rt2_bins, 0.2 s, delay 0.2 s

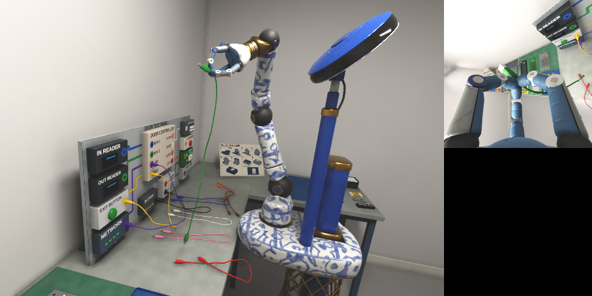R 348 305 715, 66 55 -51, -40 -32 -86, 0, tips 0 -8 130, 8 1 134, -8 2 134. Base. Camera 137 1055 663, 19 -95 -24, -97 -22 8

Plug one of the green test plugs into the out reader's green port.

0 128 128 128 128 128 128 234 128 128 128 128 128 128 128 128 128 128 128 128
